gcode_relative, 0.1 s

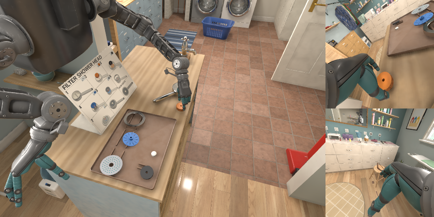R 312 -455 267, 32 -24 -92, -50 -86 5, 96, tips 15 -12 123, 21 106 124, 4 106 125, -13 107 122. L 487 256 34, 1 -2 -100, -58 81 -2, 48, tips 15 -4 125, 15 -89 125, 7 -44 74, -10 -40 66. Base. Camera 696 -547 784, -27 67 -69, 93 38 0

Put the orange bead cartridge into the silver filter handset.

T2 G91 G1 X-0.7 Y-0.3 Z-3.1 A0.0 B0.0 C0.0 S47.0
